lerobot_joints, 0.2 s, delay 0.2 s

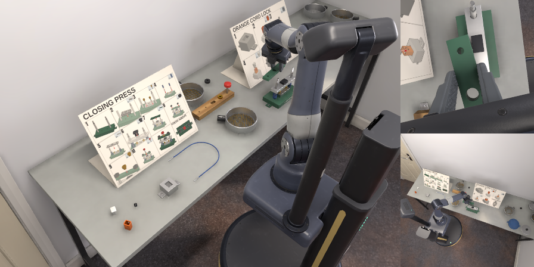R joints 35 18 91 -19 58 -125, 391 -311 180, 4 -37 -93, -99 -14 1, 29. Torso joints 436. Base. Camera -281 839 1060, 50 -50 -71, -71 -71 0
{"j1.pos": 35.4, "j2.pos": 18.4, "j3.pos": 90.7, "j4.pos": -19.3, "j5.pos": 57.5, "j6.pos": -124.8, "grip.pos": 27, "t1.pos": 435.8, "forward.pos": 0.0, "left.pos": 0.0, "turn_left.pos": 0.0}

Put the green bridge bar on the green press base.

{"j1.pos": 42.2, "j2.pos": 27.2, "j3.pos": 80.8, "j4.pos": -20.6, "j5.pos": 57.0, "j6.pos": -123.9, "grip.pos": 0, "t1.pos": 435.8, "forward.pos": -0.1, "left.pos": 0.1, "turn_left.pos": 0.0}
